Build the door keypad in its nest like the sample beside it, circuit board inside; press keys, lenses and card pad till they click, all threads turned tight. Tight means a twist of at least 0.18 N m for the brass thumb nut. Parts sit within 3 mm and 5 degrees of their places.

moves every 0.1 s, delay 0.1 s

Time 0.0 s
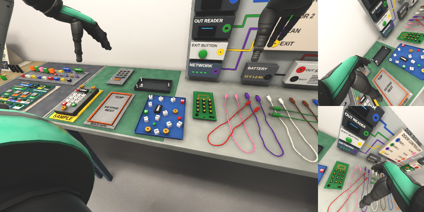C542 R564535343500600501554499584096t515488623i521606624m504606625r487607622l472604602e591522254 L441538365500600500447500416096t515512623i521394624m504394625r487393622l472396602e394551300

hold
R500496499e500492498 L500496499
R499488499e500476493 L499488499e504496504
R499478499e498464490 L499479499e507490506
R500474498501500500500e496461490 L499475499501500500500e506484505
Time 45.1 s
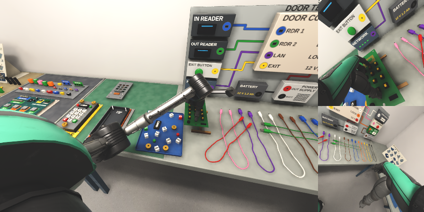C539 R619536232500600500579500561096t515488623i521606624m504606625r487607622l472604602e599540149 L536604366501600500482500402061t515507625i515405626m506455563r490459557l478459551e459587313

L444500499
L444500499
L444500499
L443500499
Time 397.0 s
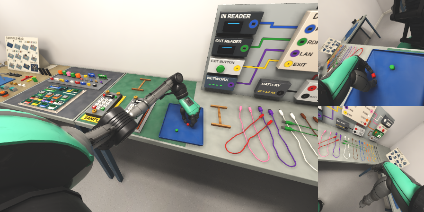C539 R619536232500600500579500561096t515488623i521606624m504606625r487607622l472604602e599540149 L532622363507600499437505578010t515471624i516435626m507457572r490460565l479461558e465577320

L499487501492488501500l500500501
L499494502487480501500
L499498503484475501500
L499500502482472502500
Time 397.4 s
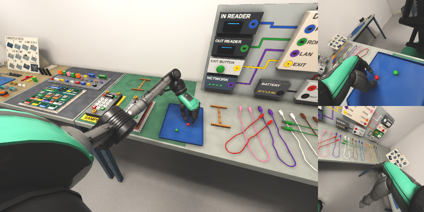C539 R619536232500600500579500561096t515488623i521606624m504606625r487607622l472604602e599540150 L532617363507599490426512566011t515472624i516435626m507457574r490460566l478461559e464577320

L499500502482471502500
L499501502482471501500
L498502503482471501500
L498502502482472502500
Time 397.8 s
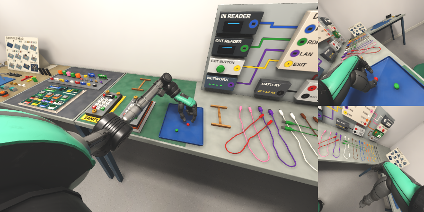C539 R619536232500600500579500561096t515488623i521606624m504606625r487607622l472604602e599540149 L531617363513594469406522525011t515472624i516435626m507457574r490460566l478461559e460582317

L498502501482472502500
L498502501482471502500
L498502501482471502500
L498501501483472501500
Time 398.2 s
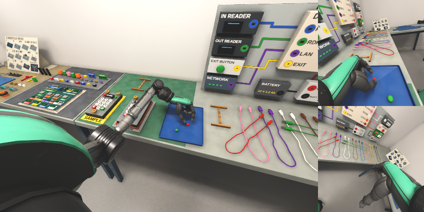C539 R619536232500600500579500561096t515488623i521606624m504606625r487607622l472604602e599540149 L531618363525586455403521485011t515472624i516435626m507457574r490460566l478461559e454590311

L498501500484474501500
L499501500486478501500
L499501500490485501500
L499501500494491501500
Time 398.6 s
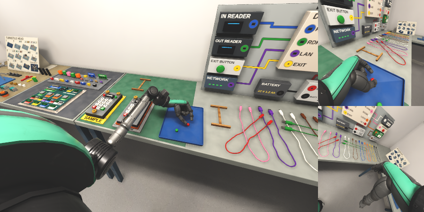C539 R619536232500600500579500561096t515488623i521606624m504606625r487607622l472604602e599540150 L531618364545573449419509441011t515472624i516435626m507457574r490460566l478461559e449596303

hold
L501500499499498500500
hold
hold
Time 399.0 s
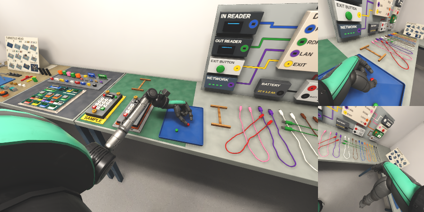C539 R619536232500600500579500561096t515488623i521606624m504606625r487607622l472604602e599540149 L531618364549571449425504434011t515472624i516435626m507457574r490460566l478461559e448597301

hold
L498508500
L498515500500499500500
L498512499
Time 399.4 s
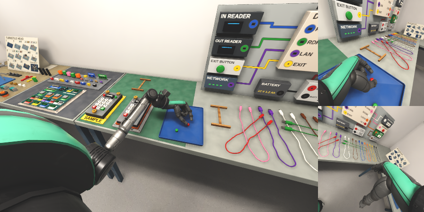C539 R619536232500600500579500561096t515488623i521606624m504606625r487607622l472604602e599540150 L531619363549571449425504434011t515472624i516435626m507457574r490460566l478461559e447598301

hold
L500500500
hold
hold
L500501500
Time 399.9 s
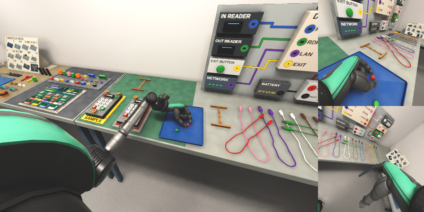C539 R619536232500600500579500561096t515488623i521606624m504606625r487607622l472604602e599540150 L530623363549571450426504433011t515472624i516435626m507457574r490460566l478461559e447598300

L500502500
L500503500
L500503500
L500500500i499499500
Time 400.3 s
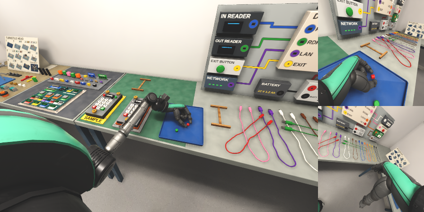C539 R619536232500600500579500561096t515488623i521606624m504606625r487607622l472604602e599540150 L531623363550571450426504433011t516472624i516435626m507457574r490460566l478461559e448598299

Lt499500500
hold
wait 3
L499500500499500501500i500502500
L499500501497500503500t499498500i500503499
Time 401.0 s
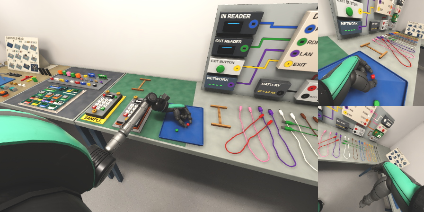C539 R619536232500600500579500561096t515488623i521606624m504606625r487607622l472604602e599540150 L531623363549571450426504433011t516472624i515434626m507457574r490460566l478461559e448598300

L500501502495500506500t500494499i501508498m500500498r500500498l501500498
L500500502t500493499i501508498m500500497r500500497
Lm500500497l501499497
Lt499502501i499496501m500500502r500500502l500500502
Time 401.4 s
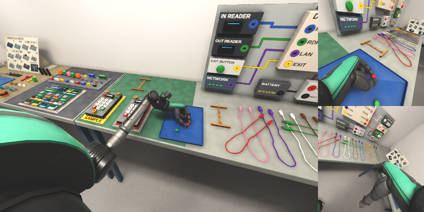C539 R619536232500600500579500561096t515488623i521606624m504606625r487607622l472604602e599540149 L530624364545571446426497433004t516468624i516441624m507457573r490460564l479461558e448597302

L500500500t500502500i500497501l500500502
Lt500497499i500502500m500500501r500500501l500500501
L500499500t501494499i501506499m500500497r500500497l501500497
L500495500t500494499
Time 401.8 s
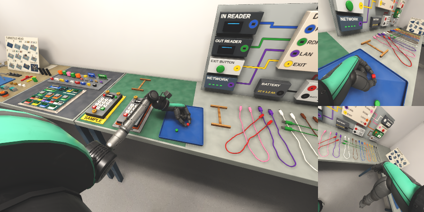C539 R619536232500600500579500561096t515488623i521606624m504606625r487607622l472604602e599540150 L530624364545571446426497433006t515468624i516439625m507457574r490460566l479461559e448597302

L500491500t500501500i500499500m499500501r500500501l500500501
L500491500t500496499i500503499m499500501r500499501l500500501
L500493500i500504499m500500498r500499498l500499499
L500496500t501495499i501505499r500500497
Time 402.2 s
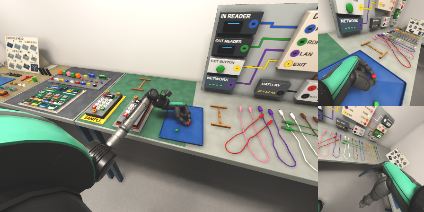C539 R619536232500600500579500561096t515488623i521606624m504606625r487607622l472604602e599540150 L530621364545571446426497433003t515467624i516441625m506457573r490460564l479461558e448596302

L500497500i501505499m500500497r500500497l501499498
Lt501494499m500500497r500500497l500499498
Lt500494499m500500497l500500498
Li500505498m500500497r500499497l500500498
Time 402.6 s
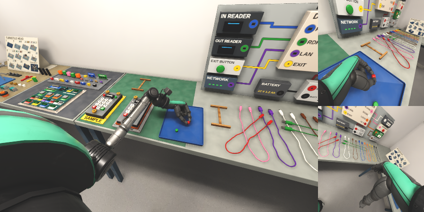C539 R619536232500600500579500561096t515488623i521606624m504606625r487607622l472604602e599540149 L530620364545571446426497433002t516466624i516442625m506457569r490459561l479460555e448596303

Lt500494498i500506498m500500497l500499498
hold
hold
L501499498508500507500m500499499r500499499
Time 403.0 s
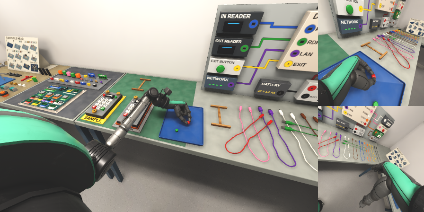C539 R619536232500600500579500561096t515488623i521606624m504606625r487607622l472604602e599540150 L530620364545571446426497433001t515465624i516442625m506457565r490459558l478459553e448596303

L503498496517500514500
L504497494523500518500
L504498493526500521500
L505498493528500522500
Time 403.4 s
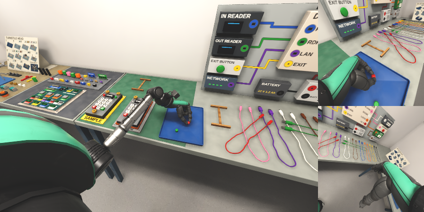C539 R619536232500600500579500561096t515488623i521606624m504606625r487607622l472604602e599540149 L531620363532587462426498433002t515465624i516442625m507456564r490458557l478459552e445596302

L505499493529500522500
L505501494529500522500
L505501494529500522500
L505502494528500522500
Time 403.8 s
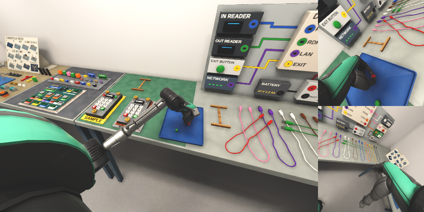C539 R619536232500600500579500561096t515488623i521606624m504606625r487607622l472604602e599540150 L531620362500600503426502432002t515465624i516442625m507456564r490458557l478459552e443595303

L504503494528500522500
L504503495528500522500
L504503496526500520500
L502506498519500514500
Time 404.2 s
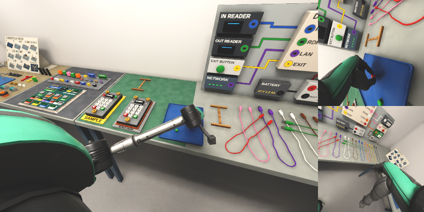C539 R619536232500600500579500561096t515488623i521606624m504606625r487607622l472604602e599540150 L532620361470586542425505434002t515465624i516442625m507456564r490458557l478459552e448596304

L501508499510500508500
L500506499504500504500
L500502500501500501500
hold
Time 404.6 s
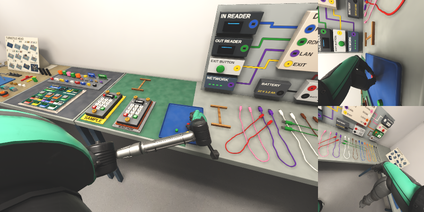C539 R619536232500600500579500561096t515488623i521606624m504606625r487607622l472604602e599540150 L532622361458571556424506435002t515465624i516442625m507456564r490458557l478459552e451596303

hold
hold
L499501500
L499503500
L500503500
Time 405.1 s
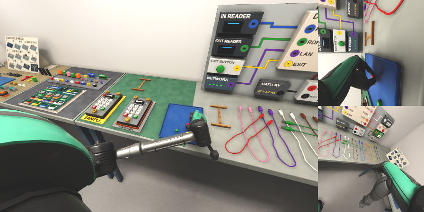C539 R619536232500600500579500561096t515488623i521606624m504606625r487607622l472604602e599540150 L532623361458571556424506435002t515465624i516442625m507456564r490458557l478459552e451596303

L500500500
Lt503494499
hold
hold
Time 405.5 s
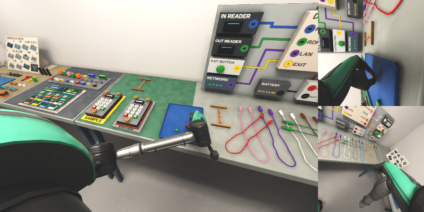C539 R619536232500600500579500561096t515488623i521606624m504606625r487607622l472604602e599540150 L532623361458571556424506435002t514465624i516442625m507456564r490458557l478459552e451596303

hold
hold
Lt502495499i501505499
Lt501498499i500502499
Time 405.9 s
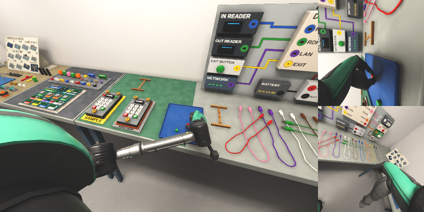C539 R619536232500600500579500561096t515488623i521606624m504606625r487607622l472604602e599540150 L532623361458571556424506435002t515465624i516441625m507456564r490458557l478459552e451596303

Lt500501500i500499500
hold
Lt500502500i500498500
L500499500t501503500i500498500
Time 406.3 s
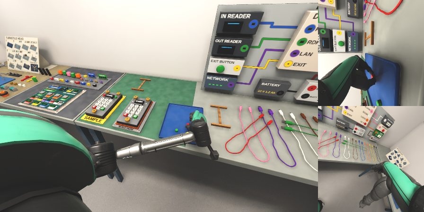C539 R619536232500600500579500561096t515488623i521606624m504606625r487607622l472604602e599540150 L532623361458571556424506435003t514466624i516440625m507456564r490458557l478459552e451596303

Lt501505500i500496500
Lt501505500
Lt500503500
Lt500502500
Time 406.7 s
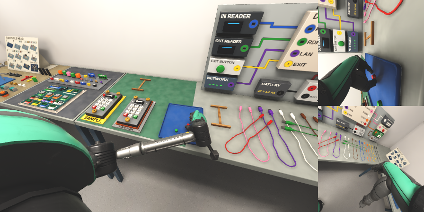C539 R619536232500600500579500561096t515488623i521606624m504606625r487607622l472604602e599540150 L532623361458571556424506435009t515470624i516436625m507456564r490458557l478459552e451596303

hold
Lm500500502r500500502l500500501
Li499500500l500502502
L500498500i499499500m500500502r500500504l500502503
L500497500m500502504l500501502
L500493500m500502505
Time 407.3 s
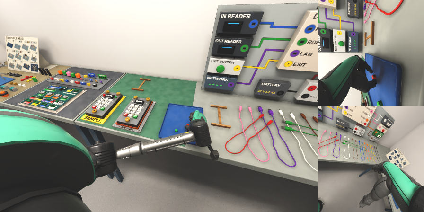C539 R619536232500600500579500561096t515488623i521606624m504606625r487607622l472604602e599540150 L532622361458571556424506435011t515472624i515435625m507456566r490458560l478460555e451596303

L499490500r500500502l501500502
L499488500
L500488500m500500502r500500502
L500491500r500500502l500500502
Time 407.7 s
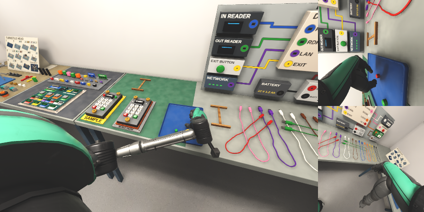C539 R619536232500600500579500561096t515488623i521606624m504606625r487607622l472604602e599540150 L532618361458571556424507435011t515472624i515434625m507458571r490458563l479460557e451596304

L500495500
L500497500m500499502r500501501l500500502
hold
Lr500501501
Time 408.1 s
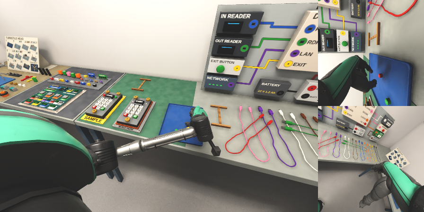C539 R619536232500600500579500561096t515488623i521606624m504606625r487607622l472604602e599540150 L532616361458571556424506435011t515472624i515434625m507458573r490458565l478460559e451595304

Lm499499501
Lr500501501
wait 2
L499498501493499495500t501498500i501504499
L498497503484498488500t500500501i500501500
L496495506477498482500t500498500i500503500
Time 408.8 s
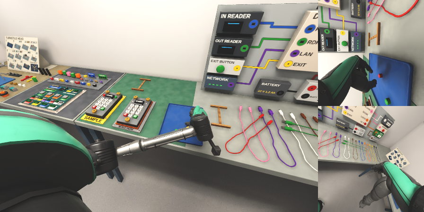C539 R619536232500600500579500561096t515488623i521606624m504606625r487607622l472604602e599540150 L532616361460574553425506435011t515471624i515435625m506457574r490460566l478460559e451595304

L494495507473497478500t500501500i500499500
L494495506472497477500t500501500i500499500
L495496506474497479500
L497498504481498485500
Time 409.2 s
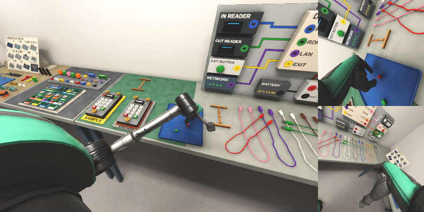C539 R619536232500600500579500561096t515488623i521606624m504606625r487607622l472604602e599540149 L531615362484597520429503430010t515471624i516436625m506457574r490460566l478460559e448596303

L498500503489499491500
L499502501495500496500
L500503500
L500502500499500500500
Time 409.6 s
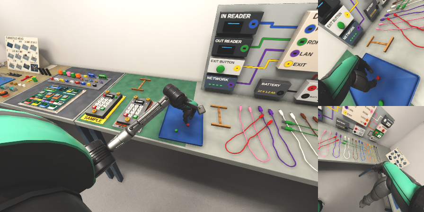C539 R619536232500600500579500561096t515488623i521606624m504606625r487607622l472604602e599540149 L531615363500600500430500428011t515472624i516435625m506457574r490460566l478460559e447596302

hold
hold
L500506499
L500511498
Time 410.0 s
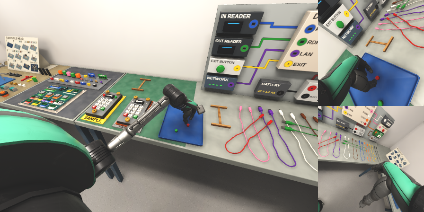C539 R619536232500600500579500561096t515488623i521606624m504606625r487607622l472604602e599540149 L531616363500600499430500428011t515472624i516435625m506457574r490460566l478460559e447596302

L500513498
L500511498
L500507499
hold
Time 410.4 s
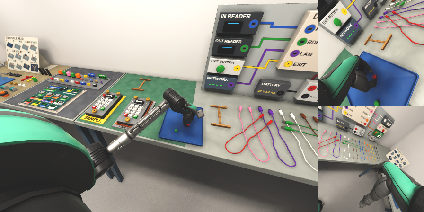C539 R619536232500600500579500561096t515488623i521606624m504606625r487607622l472604602e599540150 L531621362500600500430500428011t515472624i516435625m506457574r490460566l478460559e446597301

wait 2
L500500500
L500502500
L500503500
L500504500
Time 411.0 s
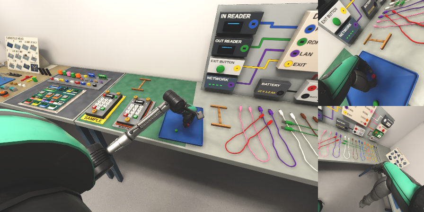C539 R619536232500600500579500561096t515488623i521606624m504606625r487607622l472604602e599540150 L531622362500600500430500428011t515472624i516435625m506457574r490460566l478460559e446598300

L500504500
L500504499
L500500500
hold
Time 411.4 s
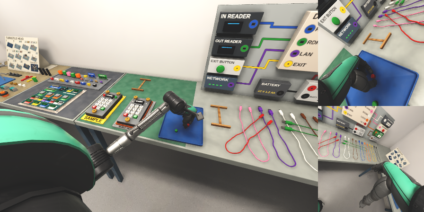C539 R619536232500600500579500561096t515488623i521606624m504606625r487607622l472604602e599540150 L531623362500600500430500428011t515472624i516435625m506457574r490460566l478460559e446598300

L500500500i499500500
hold
hold
hold
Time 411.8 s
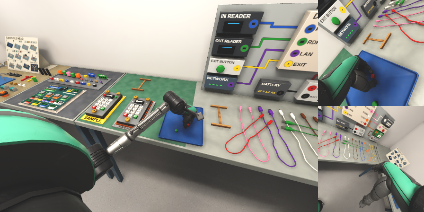C539 R619536232500600500579500561096t515488623i521606624m504606625r487607622l472604602e599540149 L531623362500600500430500428011t515472624i515435625m506457574r490460566l478460559e446598300

L500500501
Lt501495499i501504499m500500499
L500500501t501491498i502508498m500500497r500500497l500500497
L500498501i501508498l501500497
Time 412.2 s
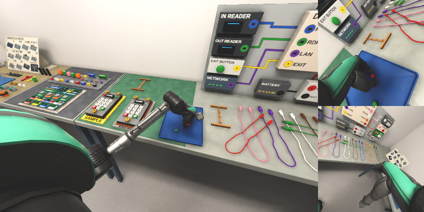C539 R619536232500600500579500561096t515488623i521606624m504606625r487607622l472604602e599540150 L531623362500600500430499428008t515470624i516437625m506457574r490460566l478460559e446598300

L500490500m500500497r500500497
L500482500t500496499m500500497r500500497l501499498
L500483500m500500497l500500498
L500488500t500495499i501504499m500500497r500500497l500500498
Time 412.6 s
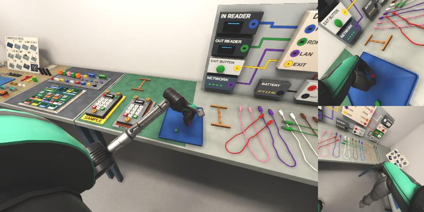C539 R619536232500600500579500561096t515488623i521606624m504606625r487607622l472604602e599540150 L531618362500600500430500428003t516466623i516440624m506456570r490460562l479460556e446597301

L500493500m500500497r500500497l500500498
L500496500m500500497l500499498
L500498500i500505499m500500497r500499497l500499498
Lm500500497l500499498
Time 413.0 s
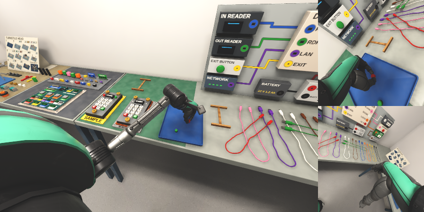C539 R619536232500600500579500561096t515488623i521606624m504606625r487607622l472604602e599540149 L531616362500600500430500428002t515465623i516440624m506456566r490460559l479459553e447596302

hold
Lt501494499i501506499m500499498r499499499l500499499
hold
hold
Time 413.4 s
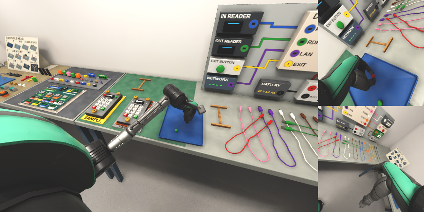C539 R619536232500600500579500561096t515488623i521606624m504606625r487607622l472604602e599540150 L531616362500600500430500428002t515466624i516441625m506456563r490459557l478458551e447596302

L498487501t500493498i501507498r500498499
L493476504
L477475513500498500500
L460483522500496500500
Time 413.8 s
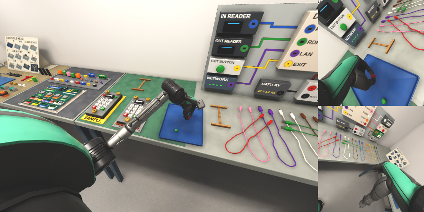C539 R619536232500600500579500561096t515488623i521606624m504606625r487607622l472604602e599540150 L530611363500600500430500428002t515465624i516441625m506455563r490457556l478458551e447595304

L450492528500496500500
L447497529500496500500
L447499530500496500500
L447499530500496500500
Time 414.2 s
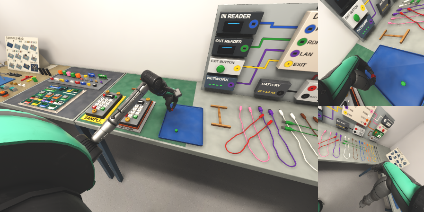C539 R619536232500600500579500561096t515488623i521606624m504606625r487607622l472604602e599540149 L508606375500600500435500424002t515465624i516441625m506455563r490457556l478458551e437592305

L447500530500495501500
L447500530501495501500
L447499530501496500500
L446499530500496500500
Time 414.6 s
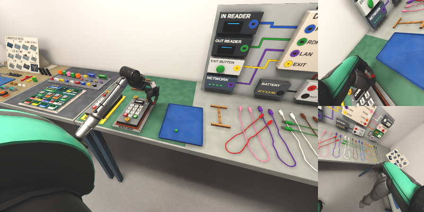C539 R619536232500600500579500561096t515488623i521606624m504606625r487607622l472604602e599540149 L485606388500600500440500420002t515465624i516441625m506455563r490457556l478458551e426589305

L447499530500495500500
L450500529500495500500
L458501524
L469502518501498501500t502493498i501508497
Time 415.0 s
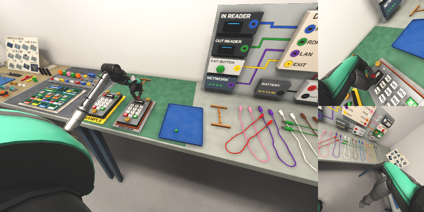C539 R619536232500600500579500561096t515488623i521606624m504606625r487607622l472604602e599540149 L463606400501600500445500416002t515465624i516441625m506455563r490457556l478458551e421584306

L482505510501498501500
L491508504
L497510501
L500510500
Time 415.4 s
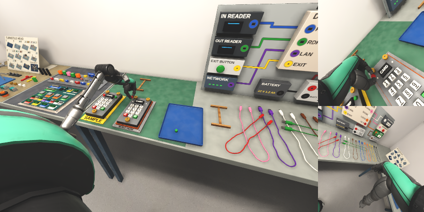C539 R619536232500600500579500561096t515488623i521606624m504606625r487607622l472604602e599540149 L456609404500600500447500415002t516465624i516441625m506455563r490457556l478458551e419582307

L501510500
L500508500
L500506500
L500503500
